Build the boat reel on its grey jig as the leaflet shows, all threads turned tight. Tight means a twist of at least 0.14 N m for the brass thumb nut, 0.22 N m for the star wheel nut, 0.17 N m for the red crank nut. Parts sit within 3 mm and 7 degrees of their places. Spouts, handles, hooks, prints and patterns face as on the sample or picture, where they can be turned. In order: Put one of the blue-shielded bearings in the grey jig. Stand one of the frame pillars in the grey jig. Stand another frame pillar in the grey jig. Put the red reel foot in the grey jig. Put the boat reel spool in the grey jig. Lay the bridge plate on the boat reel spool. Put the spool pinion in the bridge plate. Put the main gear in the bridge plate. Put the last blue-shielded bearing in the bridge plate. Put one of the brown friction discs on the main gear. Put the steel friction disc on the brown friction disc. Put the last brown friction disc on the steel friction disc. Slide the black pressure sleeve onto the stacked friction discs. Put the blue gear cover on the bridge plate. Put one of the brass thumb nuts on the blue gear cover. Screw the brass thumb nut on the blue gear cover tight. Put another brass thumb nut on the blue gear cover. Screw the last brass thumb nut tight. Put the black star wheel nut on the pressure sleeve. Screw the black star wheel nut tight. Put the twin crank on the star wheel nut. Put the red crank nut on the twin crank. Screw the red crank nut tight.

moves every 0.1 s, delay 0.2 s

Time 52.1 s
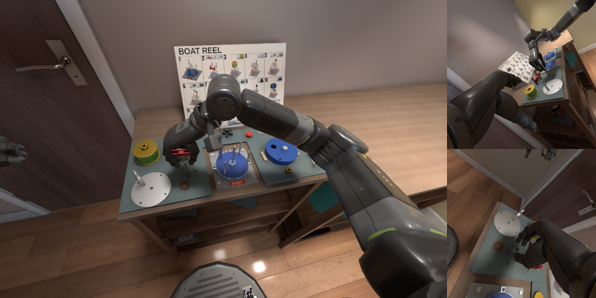C549 R474595314500600500400500499022t515529625i524565626m506566626r490540566l478539559e571575310 L397569283540586531432550447096t515512623i521394624m504394625r487393622l472396602e368549183 E487540

R501503499
hold
Rt500504500i500496500m500497500
Rt500506500i500494500m500494500
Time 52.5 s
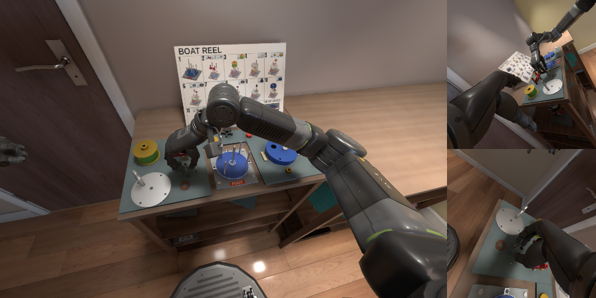C549 R474598314500600500400500499022t515529625i524565626m506566626r490540566l478539559e572576310 L397569283540586531431550447096t515512623i521394624m504394625r487393622l472396602e368549183 E487540

Rt500506500i500494500
Rt500505500i499493500m500494500
Rt500505500i499493500m500494500
Rt500505500i500493500m500494500
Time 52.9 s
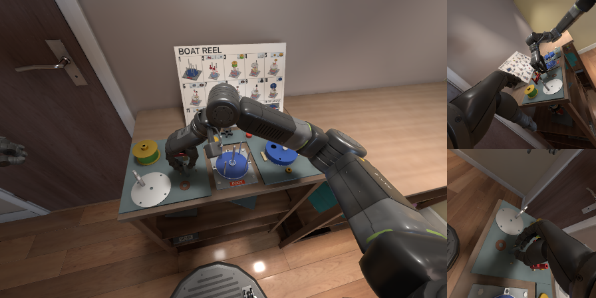C549 R474598314500600500400500499009t515535625i524558626m506559626r490540566l478539559e572576310 L397569283540586531431550447096t515512623i521394624m504394625r487393622l472396602e368549183 E487540

Rt500502499i500498499m500499499
Rt501507497i499497498m500498498r500500499l501501499
Rt501508497r500500497l501500497
Rt501508498i499496499m500496499l501500497
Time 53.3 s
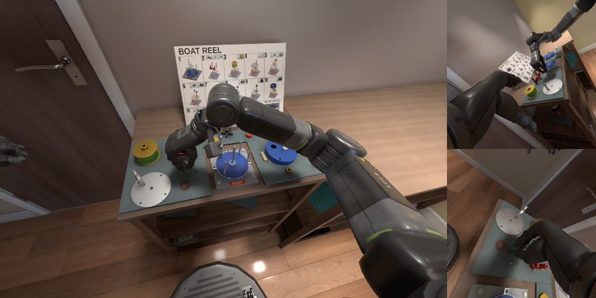C549 R474598314500600500400500499004t515536625i524554626m506557626r490540566l479539559e572576310 L397569283540586531431550447096t515512623i521394624m504394625r487393622l472396602e368549183 E487540

Rt500506499r500500497l501500497
Rt500505499i499496499r500500497
Rm500496498r500501498l500501498
Rm500497498r500501498
